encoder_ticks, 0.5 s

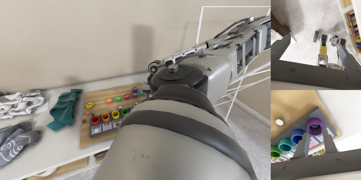R joints 68 128 -101 131 -86 63 -111, 128 -429 73, -7 20 -98, -94 -33 0, 30. L joints -25 126 40 115 123 -85 44, 362 269 305, 0 0 -100, 0 -100 0, 110. Torso joints 414. Base. Head -66 43. Camera 74 -76 492, 30 -67 -68, -91 -41 0
2821,3499,896,3537,1073,2768,784,30,1768,3483,2501,3359,3452,1085,2544,110,414,0,0,2048,1296,2537

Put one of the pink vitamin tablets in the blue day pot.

2824,3483,905,3516,1104,2782,770,30,1768,3483,2501,3359,3452,1085,2544,110,414,0,0,2048,1298,2537
